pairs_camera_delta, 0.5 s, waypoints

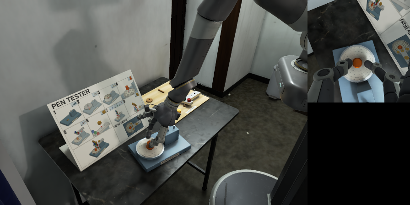R -11 152 938, -44 81 39, -27 -54 80, 30, tips 0 -28 179, 30 125 157, 0 25 179, -30 122 159. Base. Camera 745, -1 -82 -57

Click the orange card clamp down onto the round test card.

position x=-1 y=+2 z=-1 rotation rx=+0.6 ry=+0.0 rz=+0.1 grip=+1 thumb thumb_x=+0 thumb_y=+0 thumb_z=-2 index index_x=+0 index_y=+1 index_z=+0 middle middle_x=+0 middle_y=+2 middle_z=+0 ring ring_x=+0 ring_y=+4 ring_z=-4 | base forward=+0 left=+0 turn_left=+0.0
